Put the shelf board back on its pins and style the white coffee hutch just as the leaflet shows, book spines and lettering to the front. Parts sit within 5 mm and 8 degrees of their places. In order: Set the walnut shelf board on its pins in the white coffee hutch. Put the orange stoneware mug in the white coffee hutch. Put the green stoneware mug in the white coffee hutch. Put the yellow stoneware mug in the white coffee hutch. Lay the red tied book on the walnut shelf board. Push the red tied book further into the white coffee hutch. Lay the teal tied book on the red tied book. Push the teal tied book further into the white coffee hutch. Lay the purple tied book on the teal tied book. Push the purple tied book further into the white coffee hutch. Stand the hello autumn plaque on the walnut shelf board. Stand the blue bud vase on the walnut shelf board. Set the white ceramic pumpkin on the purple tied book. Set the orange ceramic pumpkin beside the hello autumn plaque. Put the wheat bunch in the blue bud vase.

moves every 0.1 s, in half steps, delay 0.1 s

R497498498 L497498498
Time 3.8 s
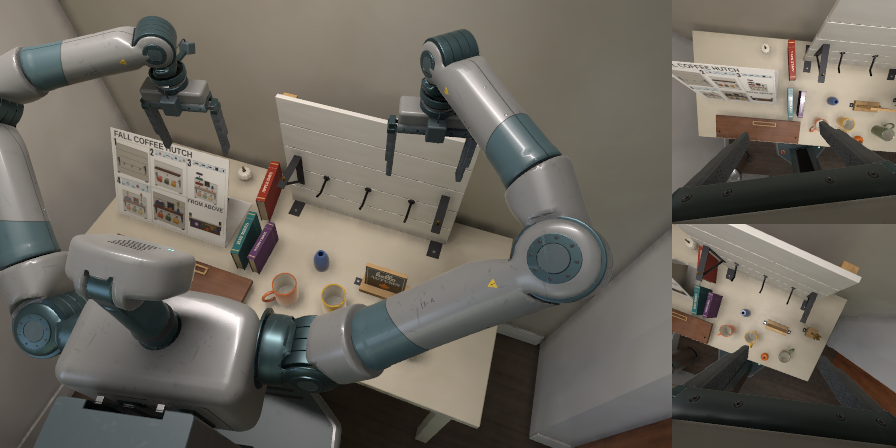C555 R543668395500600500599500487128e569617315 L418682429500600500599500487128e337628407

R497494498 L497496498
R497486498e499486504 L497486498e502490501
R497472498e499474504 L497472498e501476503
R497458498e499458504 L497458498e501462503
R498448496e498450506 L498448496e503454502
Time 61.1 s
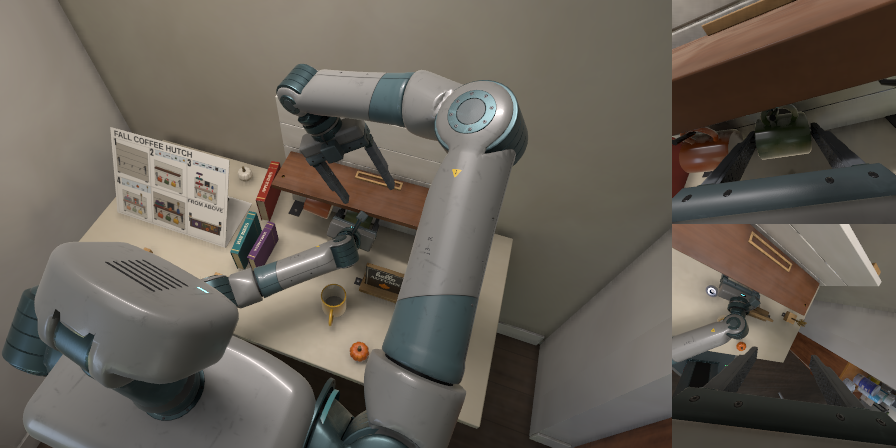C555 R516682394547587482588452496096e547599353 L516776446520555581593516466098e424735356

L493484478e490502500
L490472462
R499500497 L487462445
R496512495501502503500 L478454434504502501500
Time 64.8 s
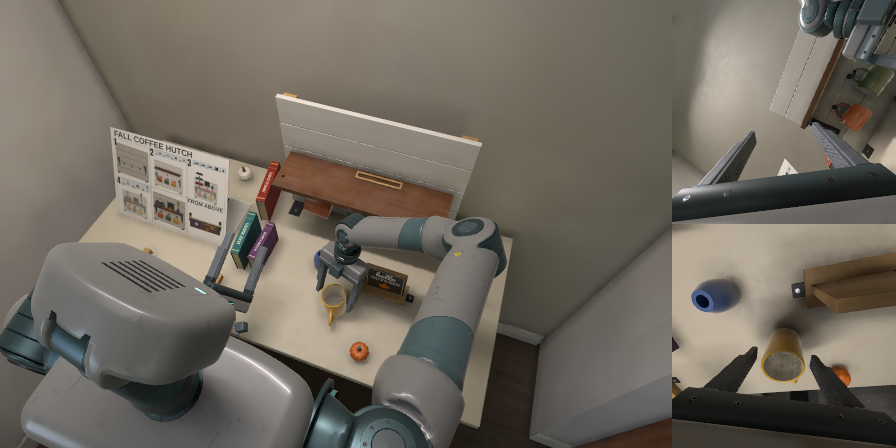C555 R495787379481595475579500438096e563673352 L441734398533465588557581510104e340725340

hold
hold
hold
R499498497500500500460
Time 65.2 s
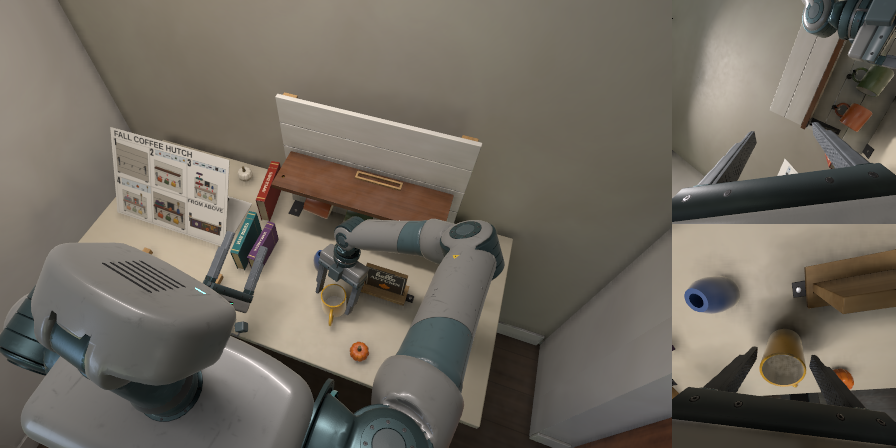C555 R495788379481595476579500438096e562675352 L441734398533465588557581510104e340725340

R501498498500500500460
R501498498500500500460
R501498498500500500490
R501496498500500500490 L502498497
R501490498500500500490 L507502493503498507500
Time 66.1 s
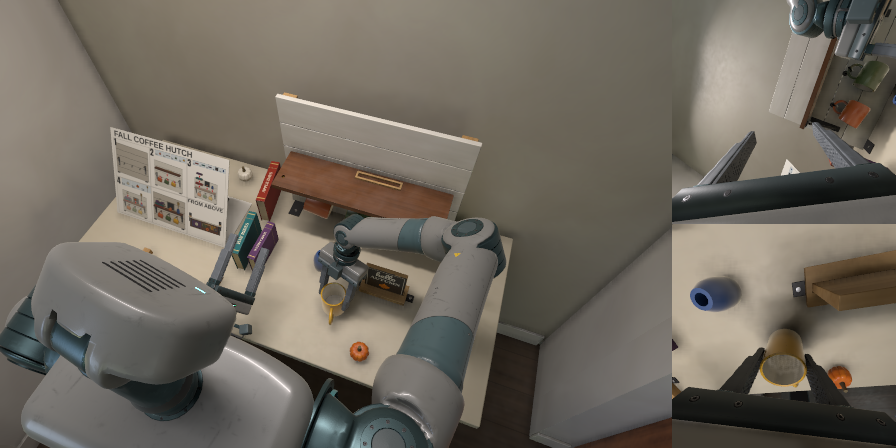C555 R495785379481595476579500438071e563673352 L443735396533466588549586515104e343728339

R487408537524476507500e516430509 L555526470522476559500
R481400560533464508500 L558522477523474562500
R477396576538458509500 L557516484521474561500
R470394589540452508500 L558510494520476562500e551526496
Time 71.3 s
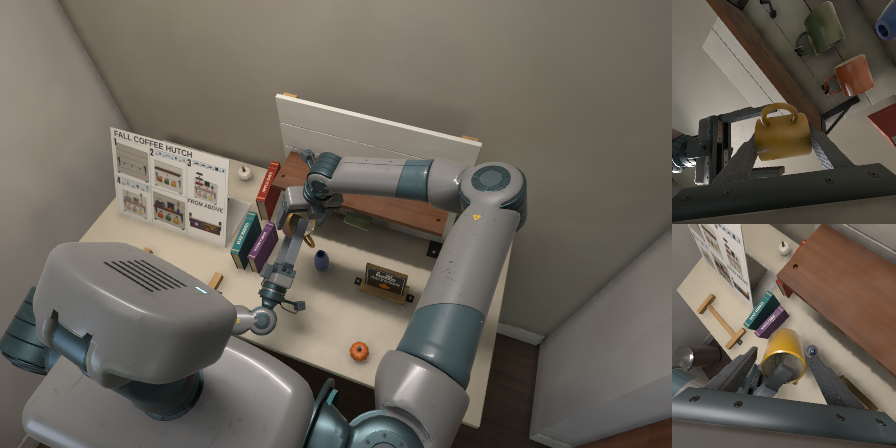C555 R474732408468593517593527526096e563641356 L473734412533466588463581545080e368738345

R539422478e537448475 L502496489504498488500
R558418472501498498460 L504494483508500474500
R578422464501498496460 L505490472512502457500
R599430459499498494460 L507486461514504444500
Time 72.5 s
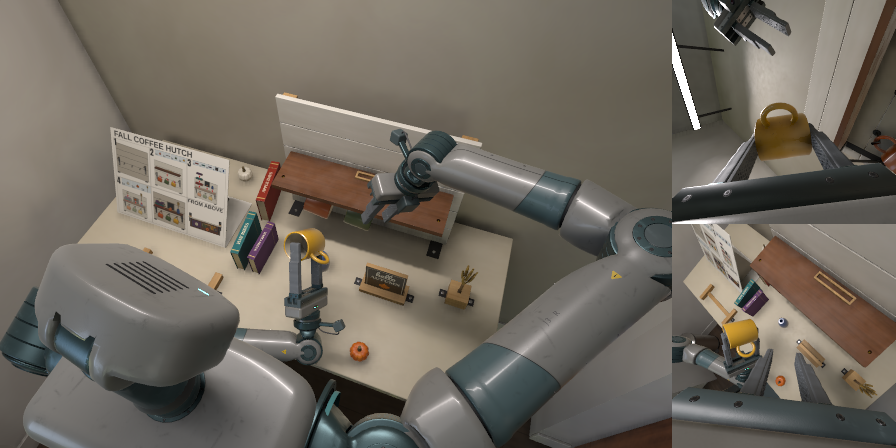C555 R522701390468593517593527526040e600623320 L480721388498435576551565556080e397747336

R515492493 L554454447486536439500
R501496498 L563468461477536445500
L575484476466536450500
L583506496457534456500
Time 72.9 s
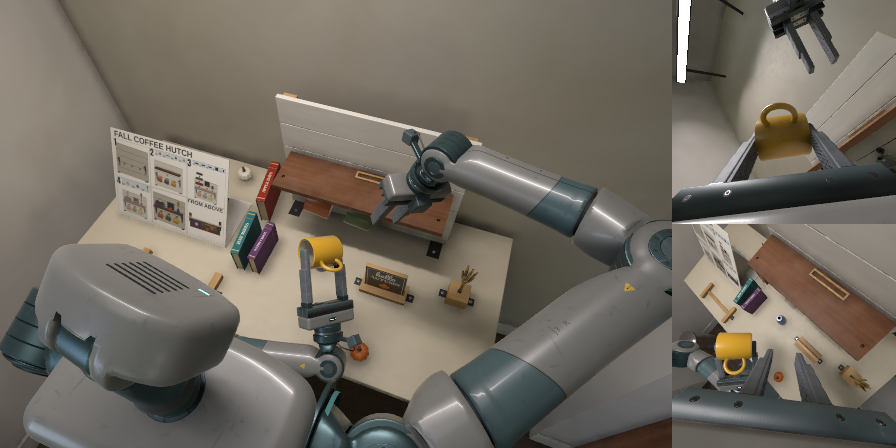C555 R525699388468593517593527526040e603624315 L491714379493446584583544535080e409748332

L588528517448532462500
L593552535444528469500e561494479
L594572550438526477500e557490488
L592588564436522483500e553488498
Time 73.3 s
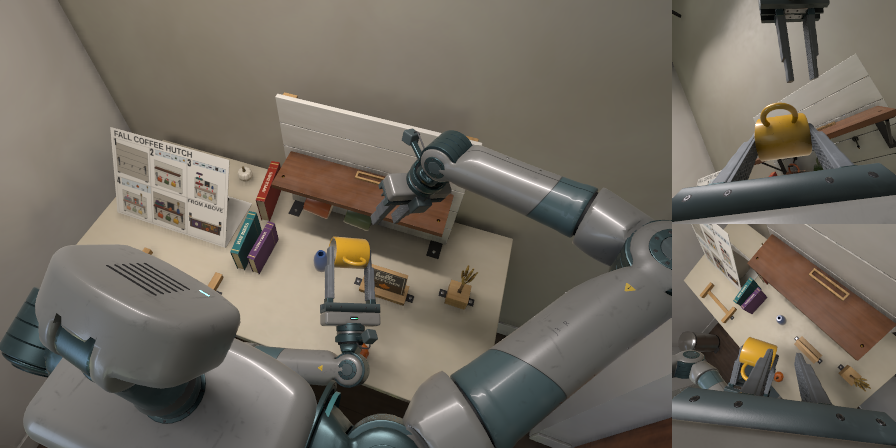C555 R525699388468593517593527526040e603624316 L508721382501477597595529506080e422748325

L588598570436520490500e547480535
L583606574437518496500e544470570
L578608578441518501500e541464582
L572612579444516503500e540460583
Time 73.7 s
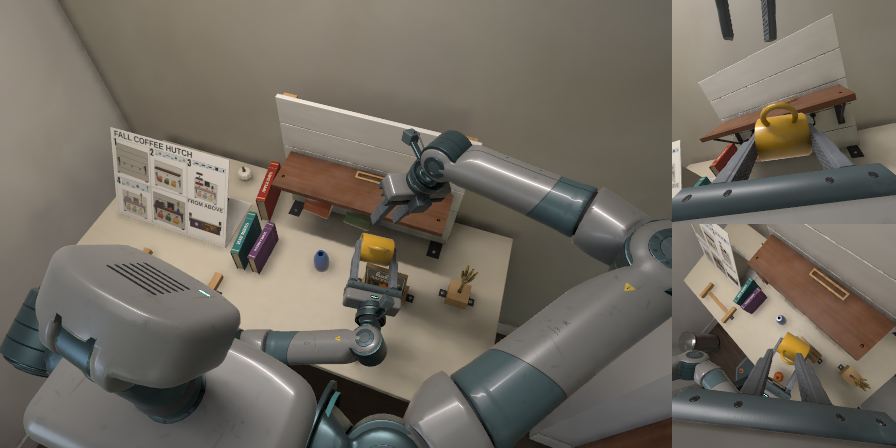C555 R525699388468593517593527526040e603624316 L525739395513516598596522484080e431744330

L568610578448514505500e540458576
L559604577454512507500e542460563
L549592573461510507500e540462547
L536576568472508505500
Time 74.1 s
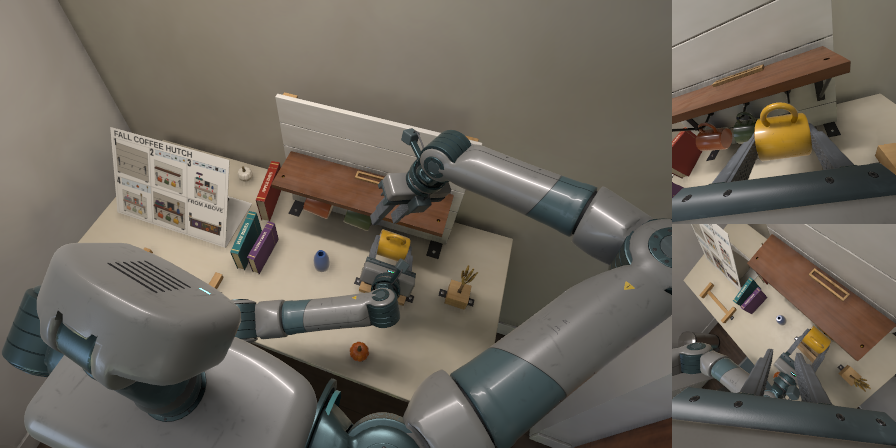C555 R525699388468593517593527526040e603624316 L538759409519546587594518470080e439737343

L524556560483506503500
R497498498 L512538550
L502524536
L498512520
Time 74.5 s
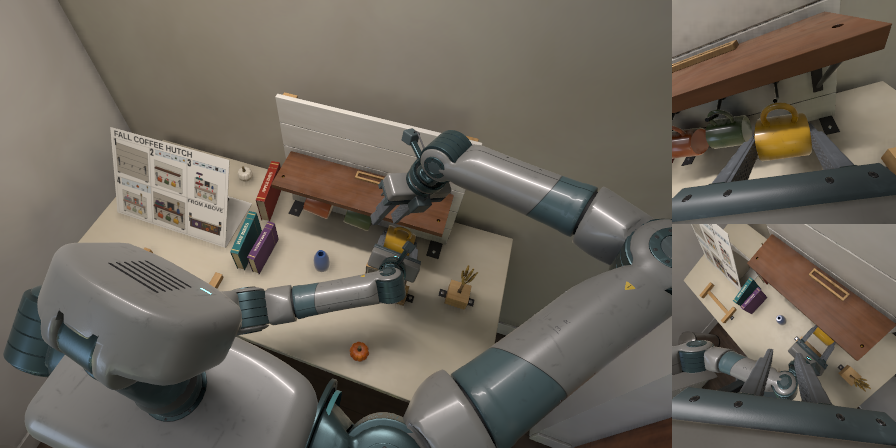C555 R525699388468593517593527526040e603623316 L543770419520555581593516466080e445732348

hold
L498498503
L497496501
hold
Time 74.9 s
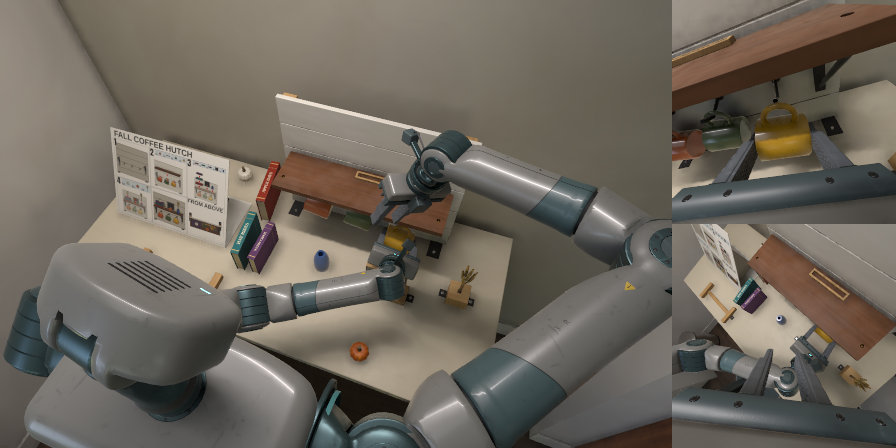C555 R525699388468593517593527526040e603623315 L543771421520555581592516466080e446731349

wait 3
R494498498 L496496499
R493498500 L494496501
hold
hold
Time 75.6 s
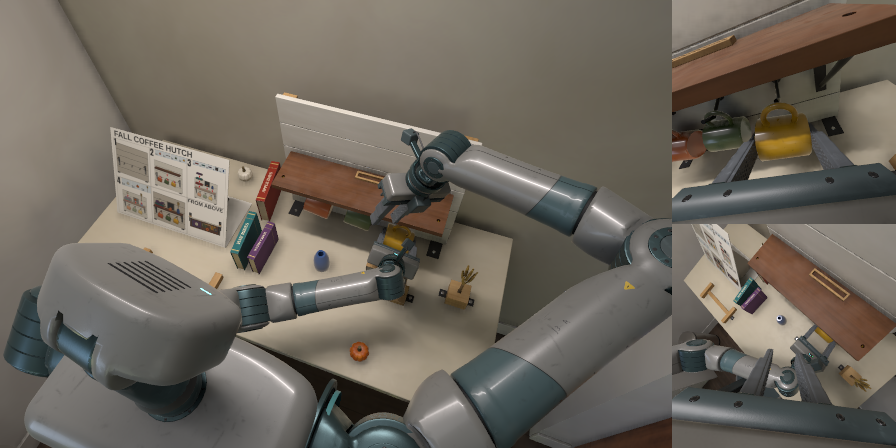C555 R525699388468593517593527526040e603623316 L543771422520555581592517466080e445731349

hold
hold
L503496507499500497500
L505496518
L510498531
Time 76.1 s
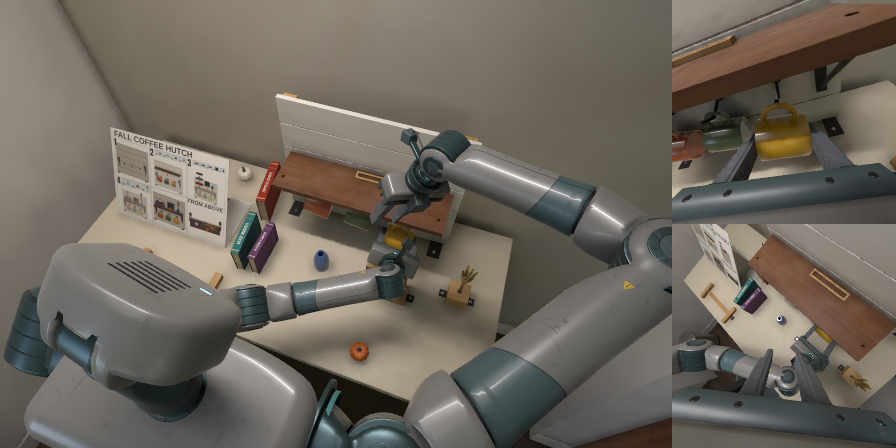C555 R525699388468593517593527526040e603623316 L543771423521555581593516466080e445731349

L513500541
L515504542
L511510537
L506514526
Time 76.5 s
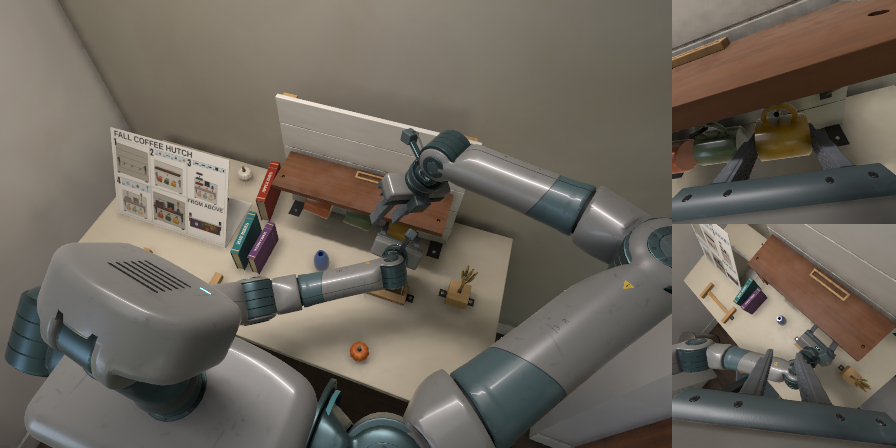C555 R525699389468593517593527526040e603623316 L546772430521555581593516466080e449727352

L503516517
L502512508
L498508503
L498502499
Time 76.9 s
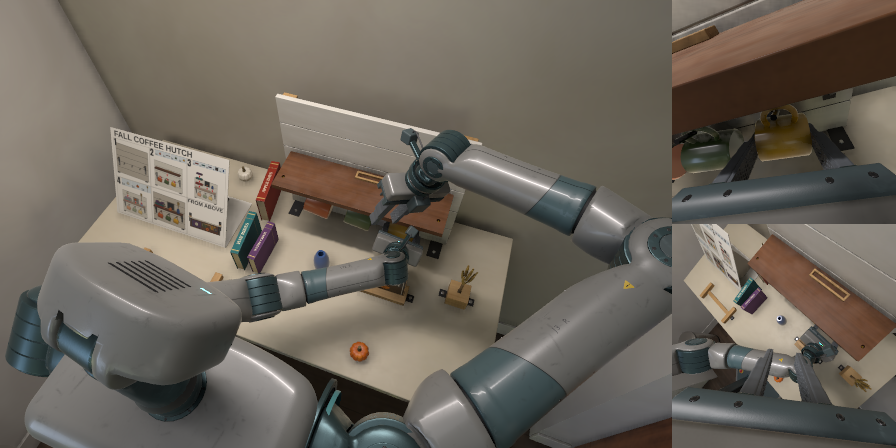C555 R525699388468593517593527526040e603623316 L547775433521555581593515466080e452725353

L497502498500500500518
hold
hold
hold
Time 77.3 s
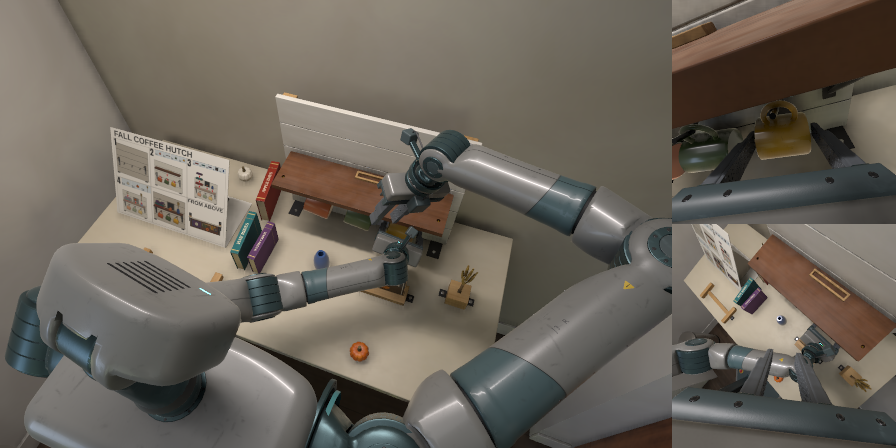C555 R525699388468593517593527526040e603623316 L547776433521555581593515466098e453725353

hold
hold
L494490491
L492484480e489506502
L489474463
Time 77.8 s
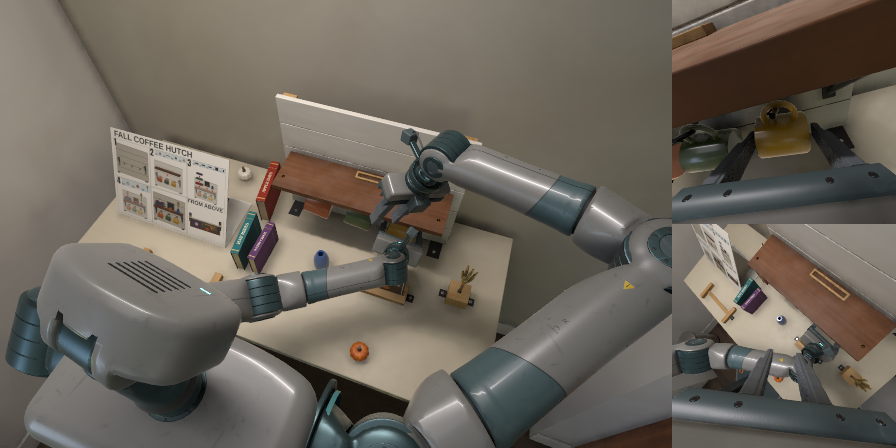C555 R525699388468593517593527526040e603623316 L547776433521555581593515466098e452725352

L485464448
L476456437499500497500
L462456432496500495468
L437460440492502487500
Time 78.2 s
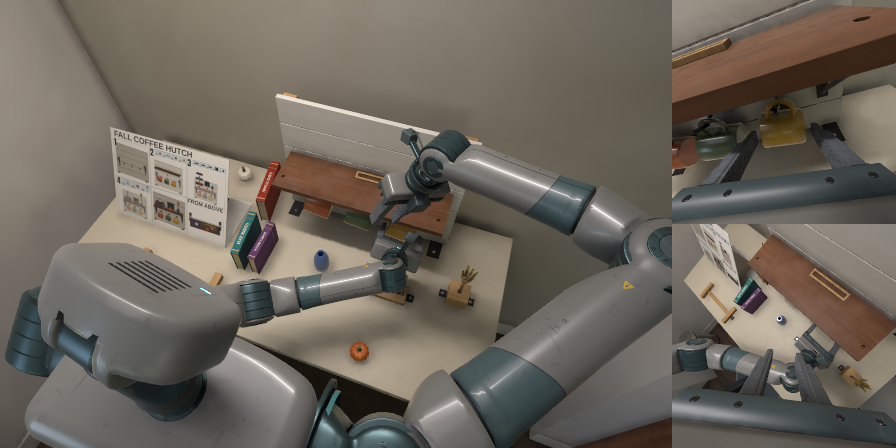C555 R525699388468593517593527526040e603624316 L545770424521555581593515465098e447730350

L413466447485502480500e393548489
L387468459482502473500e367546496
L375466470477504470500
L367460481477504470500
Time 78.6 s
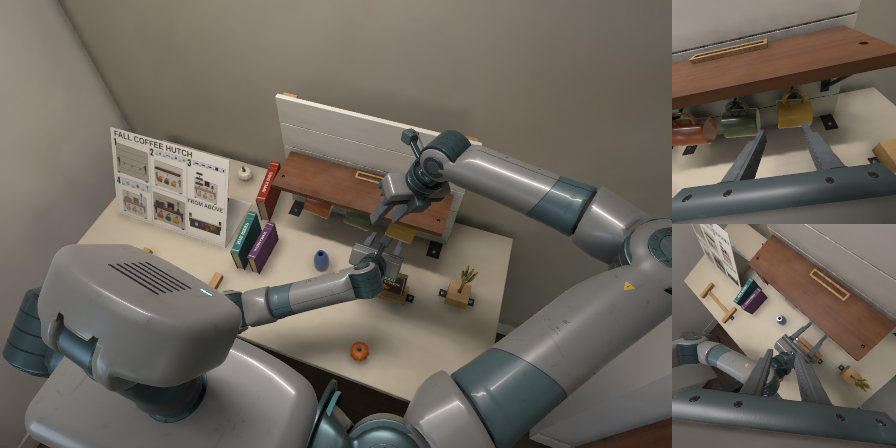C555 R525699388468593517593527526040e603624316 L531763414529559576593502463066e428739348

L368452491476504471500
L371446501478504472500e358498516
L375440509477506474500
L377436520477506477500
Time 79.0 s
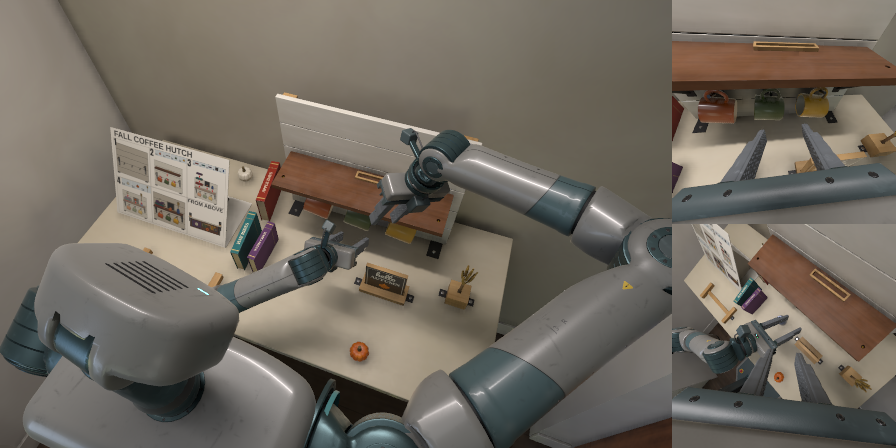C555 R525699388468593517593527526040e603624316 L507756412542563565590479462066e401742348

L379432528478506480500
L383428536478506482500
L387426541479508485500e379434552
L391424549479508488500e384424556
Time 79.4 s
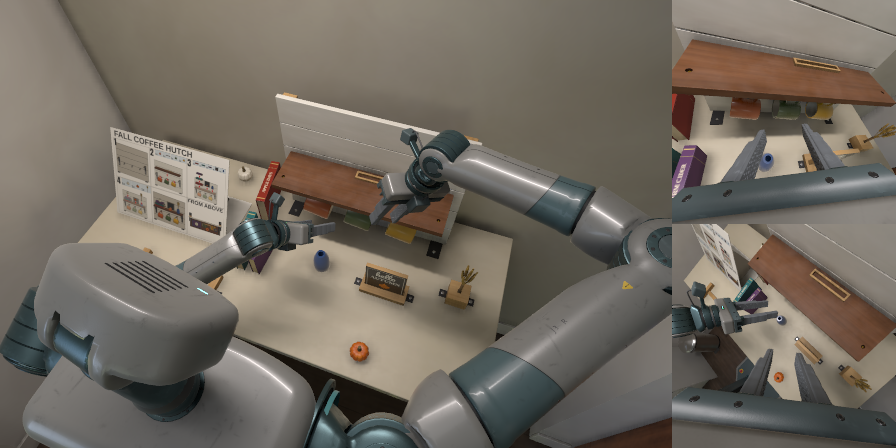C555 R525699389468593517593527526040e603624316 L485744417553566554585462463066e377736355

L394424555479508488500e392416554
L397426560480508491500
R499498497 L401426566480508494500
L407430572480508498500
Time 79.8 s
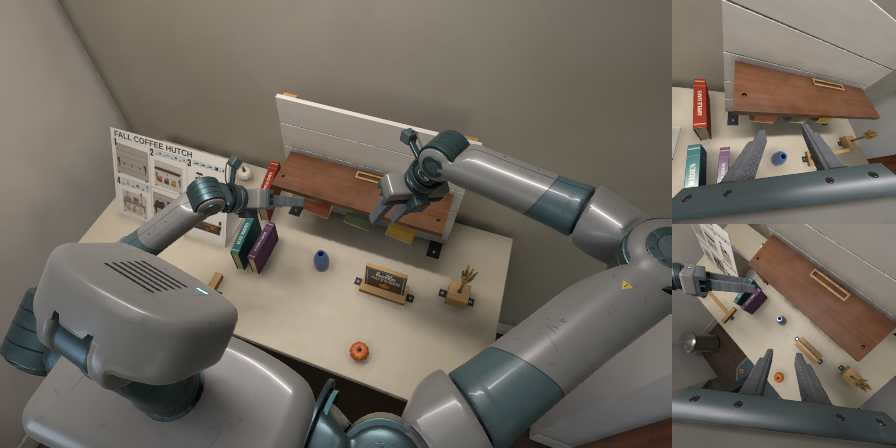C555 R524699389468593517593527526040e603624316 L465731427560568542580451464066e356722364

L409434578477508501500
L411442587477508506500
L415452595479508510500
L423468600477508516500
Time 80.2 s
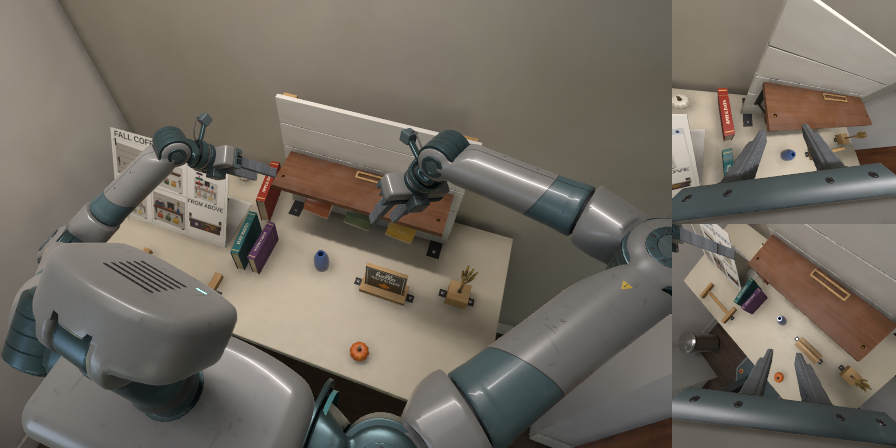C555 R524699388469593517593527526040e603624316 L448719442562573529578447467066e347705374

L432490606477508523500
L444522605476506532500
L461554599477504540500
L479588583478500546500
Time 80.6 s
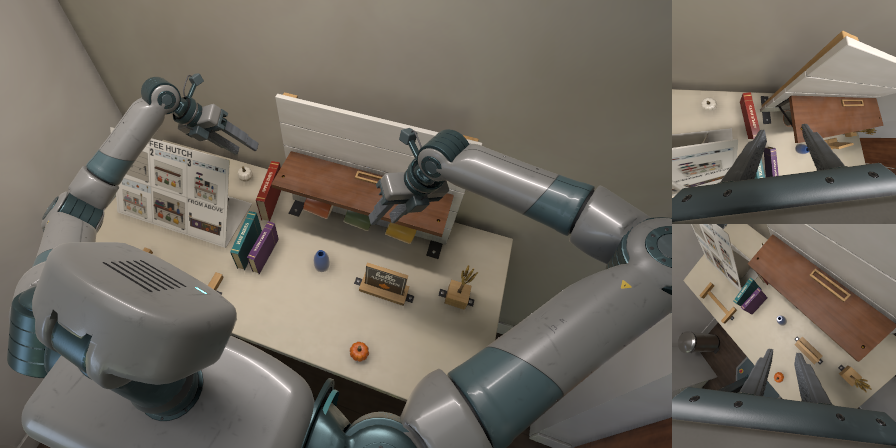C555 R524699389469593517593526526040e603624316 L435717462553584514583452471066e354692388

L496610565481498548500
L509628543486496549500
L517632529491494545500
L520628514494494537500
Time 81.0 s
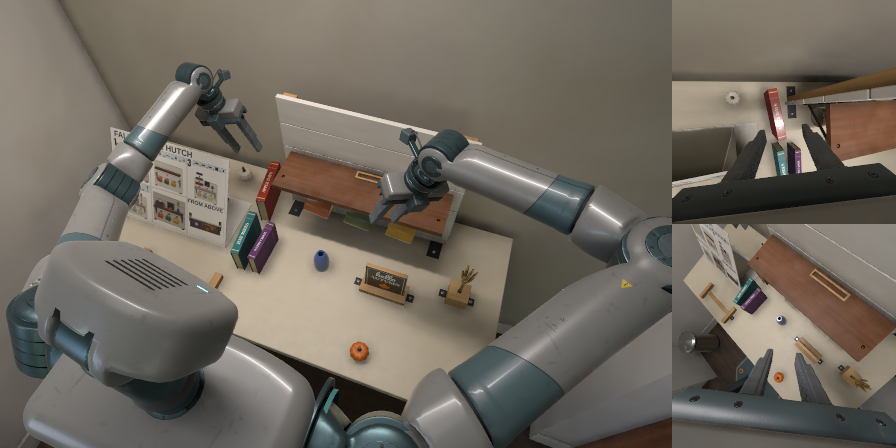C555 R524699389469594517593526526040e603623316 L433735476528596501593473476066e375685400

L518614505496496527500
L513586502500498517500
L508556498
L502528497
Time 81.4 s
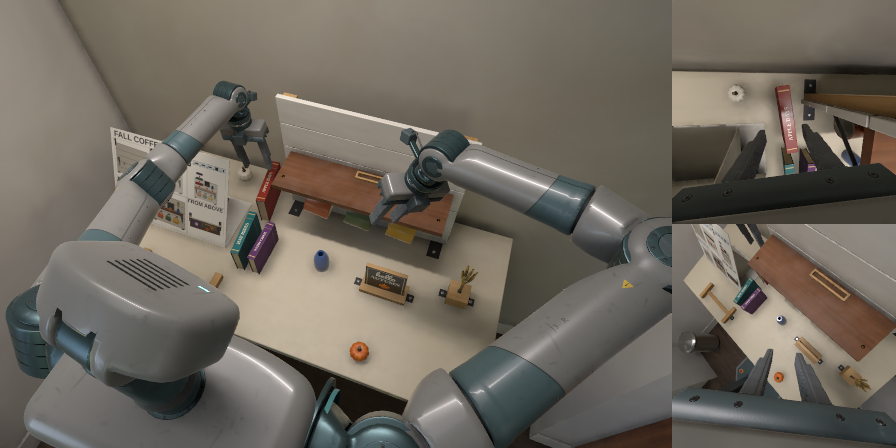C555 R525699389469593517593527526040e603623316 L437756478511599497597489479066e392687403

hold
hold
hold
hold
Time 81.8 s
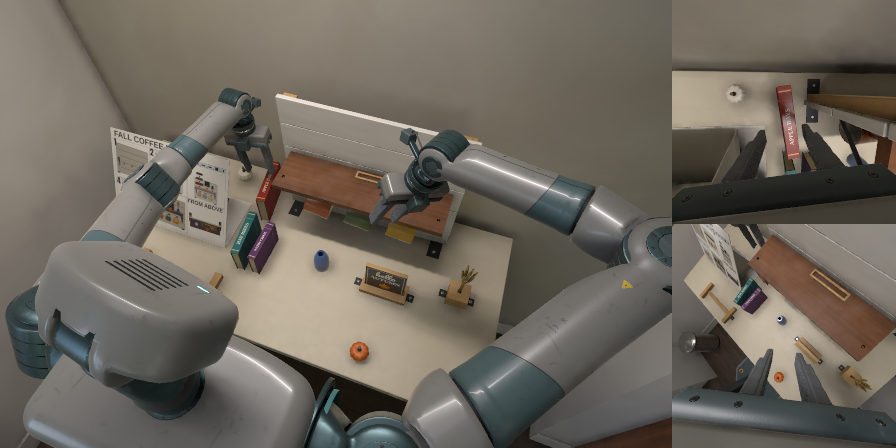C555 R524699388469593517593527526040e603623316 L437760478509600499597491479066e393688402

hold
hold
L503496495
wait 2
L499498497499500502500
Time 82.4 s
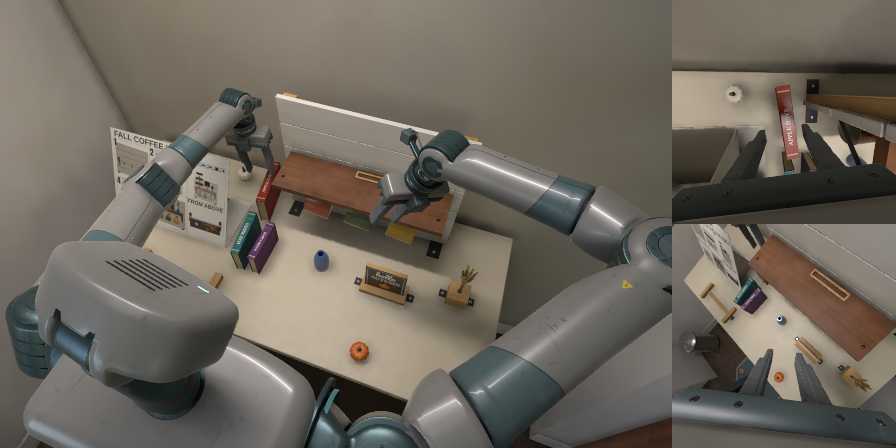C555 R524699388468593517593527526040e603624316 L438760478509600499597491479066e394688402

hold
hold
L501508496
L502520497
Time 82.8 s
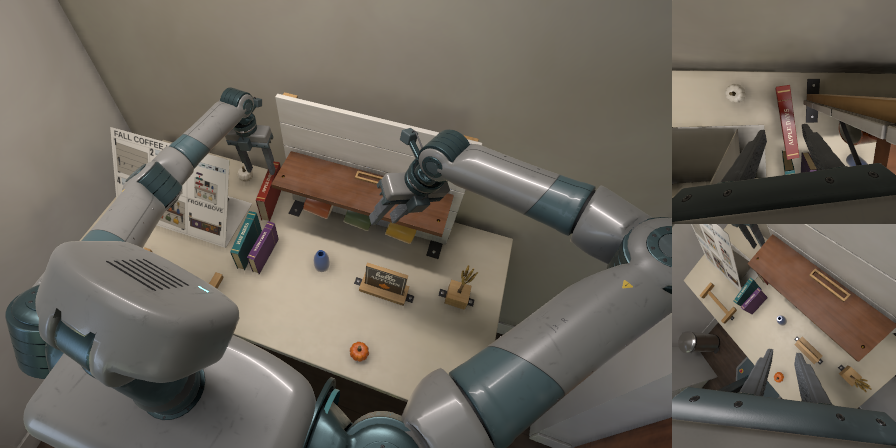C555 R525699389468593517593527526040e603624316 L438760478508600498597491479066e394688402

L503542495
L505556496
L503562495
L505554496
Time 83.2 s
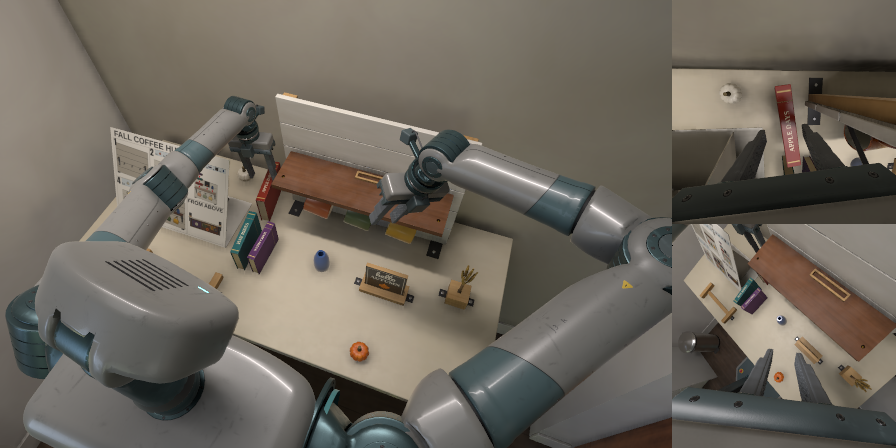C555 R524699388469593517593527526040e603623316 L438768478509600498597491479066e398690402

L503538495
L502522494
L499510494
L498502496
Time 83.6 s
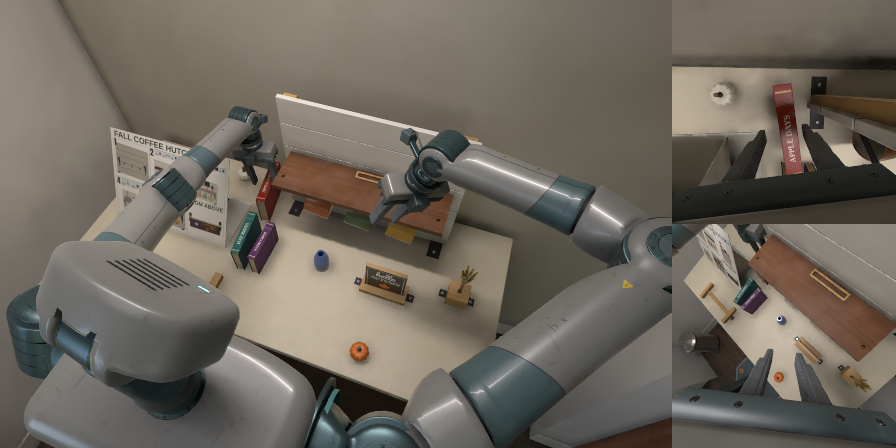C555 R525699389468593517593527526040e603623316 L439775478508600498597491479066e402691401

hold
hold
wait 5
L499496494500498500460
L499496494500498500460
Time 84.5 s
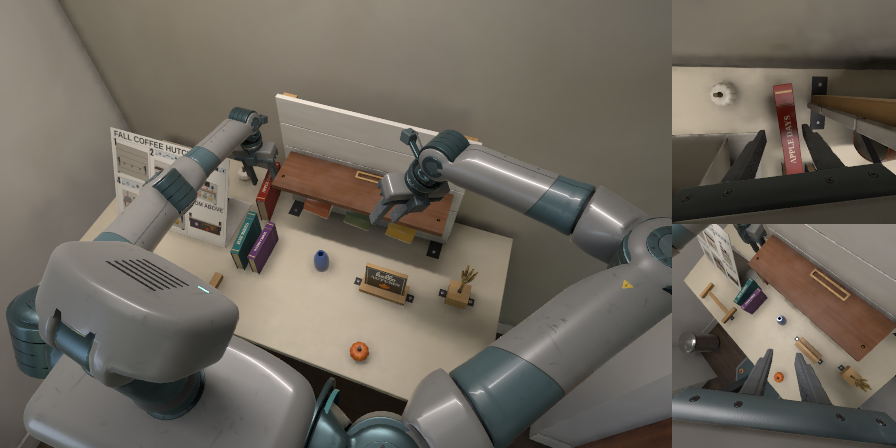C555 R524699389468593517593527526040e603623316 L439776478508600498597491479066e403691401

L499496494500500500460
L498496496501500498464
hold
hold
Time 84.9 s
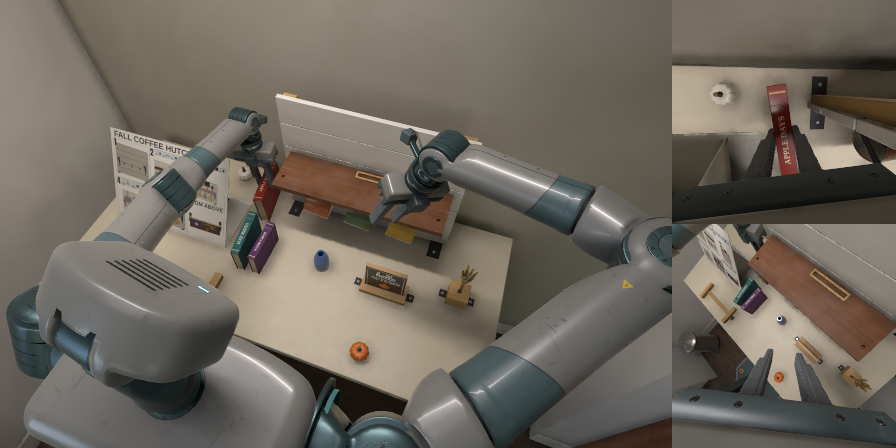C555 R525699389468593517593527526040e603624316 L439776478509600498597491480030e402691401

L499492494
L499484494
L498464496503500499500
L498440496504500498500
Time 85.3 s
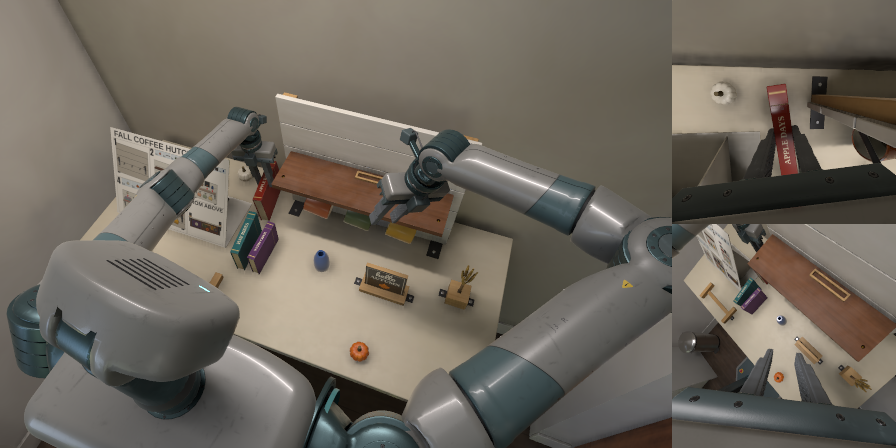C555 R525699389468593517593527526040e603624316 L439775478509600498597491480030e401692400

L496420495509500494500
L494410491517498490500e415504490
L492406487524498487500
L490402486529498486500
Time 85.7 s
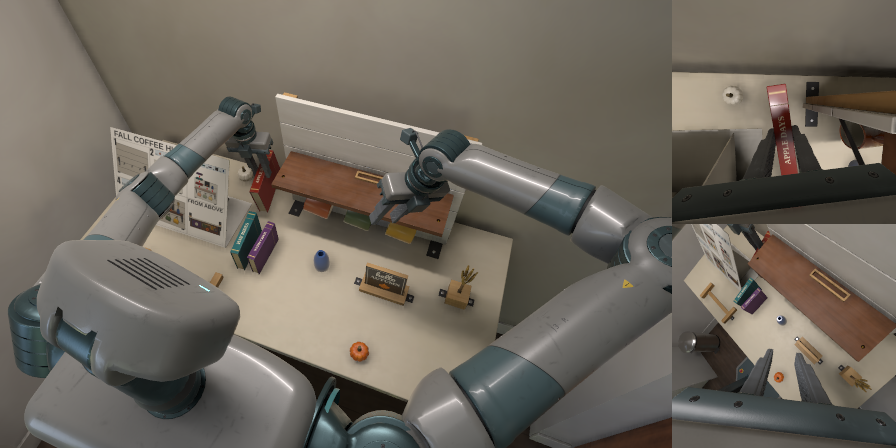C555 R525699389468593517593527526040e603623316 L438761477512599506597489480030e389693399

L488398482536498483500
L486392478541498482500
L484384470547500484500
L482378463553502486500
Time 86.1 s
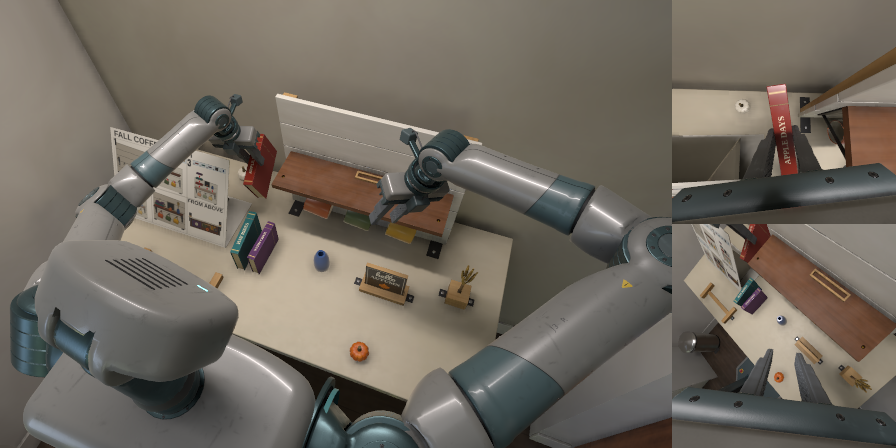C555 R524699389468593517593527526040e603623316 L436743474522593530596485478030e368696392

L483378454562506492500
L484382445566508499500
L489394434568512508500
L496410429567514515500
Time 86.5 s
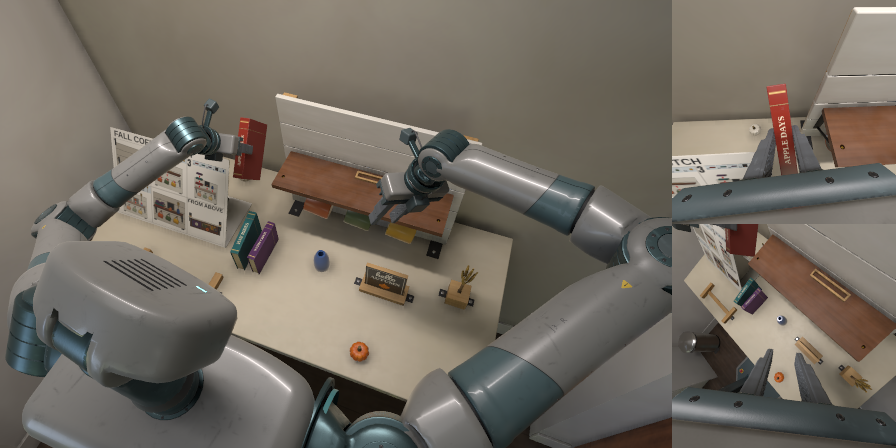C555 R524699389468593517593527526040e603624316 L432721466526573563595492470030e347696381

L504430427565516525500
L512448426562516533500
L521464427559516538500
L529478430555516543500e506534477
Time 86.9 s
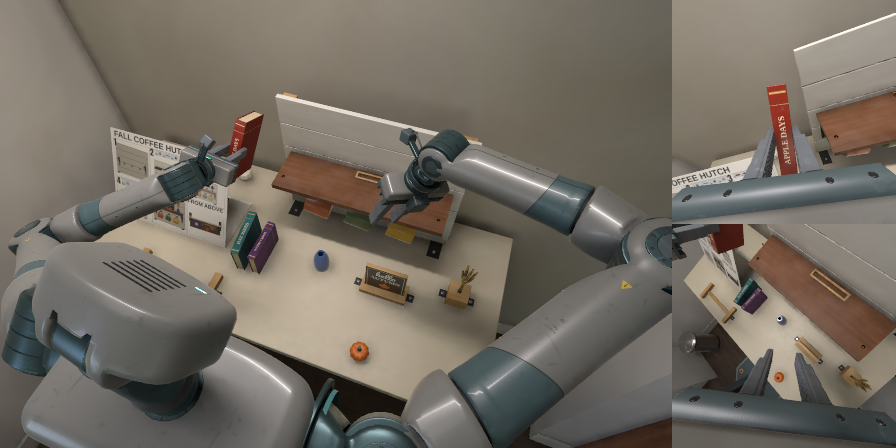C555 R524699389468593517593527526040e603624316 L432710453524546585590521463030e338699372

L538490434551516550500
L548500438549516553500
L558508440545518555500
L566516443542518558500
